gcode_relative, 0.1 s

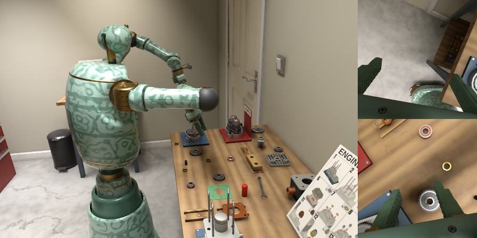R 437 -193 123, 30 -26 -92, -67 -74 -1, 53. L 549 234 200, 26 -6 -96, -20 -98 1, 110. Base. Camera -164 -1302 691, 37 85 -37, 91 -42 -6

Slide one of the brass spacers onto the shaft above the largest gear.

T1 G91 G1 X-3.7 Y-19.8 Z-10.5 A1.0 B0.9 C-3.1 S52.9
